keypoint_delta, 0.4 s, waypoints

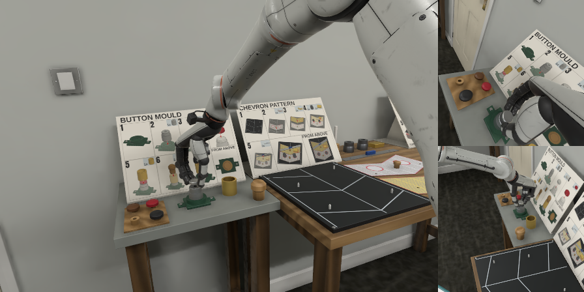R -94 295 723, 0 100 -4, -73 2 68, 26, tips 21 37 177, 34 86 178, 9 84 178, -14 61 80, -31 60 72. Camera 373, -1 26 97, 100 6 0

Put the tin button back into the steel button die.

R500502501489501511512501490t500508499i499496499m500497499r500500500l501499500
